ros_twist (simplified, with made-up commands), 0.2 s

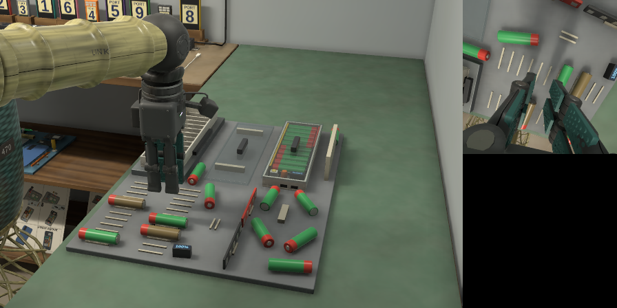R 572 -88 80, -1 1 -100, 7 -100 -1, 23. Camera 879 -876 541, -22 87 -44, 97 25 1

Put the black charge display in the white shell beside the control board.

twist: {linear: {x: 0.096, y: -0.228, z: 0.002}, angular: {x: -0.02, y: -0.03, z: 0.13}}
gripper: {position: 0.023}
